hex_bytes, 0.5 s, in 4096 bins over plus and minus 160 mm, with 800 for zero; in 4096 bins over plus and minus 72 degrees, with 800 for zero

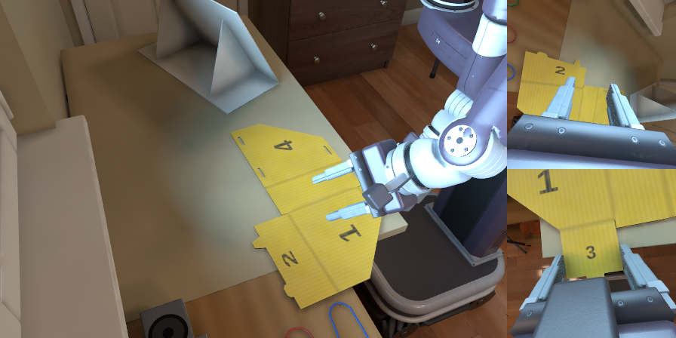R 300 717 612, -51 82 -24, -41 1 91, 86. L 118 518 430, -63 72 27, -34 -57 75, 50. Base. Camera 729, 0 73 68, 100 0 0

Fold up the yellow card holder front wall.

86C84474F9B6804939253800800800800800800783800800800
